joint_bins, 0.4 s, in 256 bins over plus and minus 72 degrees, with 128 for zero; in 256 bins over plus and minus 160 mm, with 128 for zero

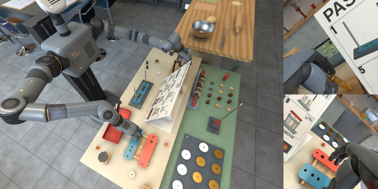R joints 80 84 -93 114 58 -46 65, 624 -280 133, 0 -1 -100, 100 0 0, 70, tips 17 3 124, 28 90 125, 6 90 124, -16 90 121. L joints 49 45 -29 77 39 -73 33, 738 319 141, -1 0 -100, -99 -14 1, 19, tips 17 -28 124, 25 -64 125, 6 -65 125, -14 -65 121. Torso joints 610. Base. Camera 799 -430 857, -27 46 -85, 89 44 -5

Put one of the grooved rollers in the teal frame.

128 128 128 128 128 128 128 186 128 128 128 128 128 128 128 128 128 128 128 128 128 128 128 128 128 128 128 36 127 128 128 128 128 127 128 134 128 128 133 128 128 128 128 128
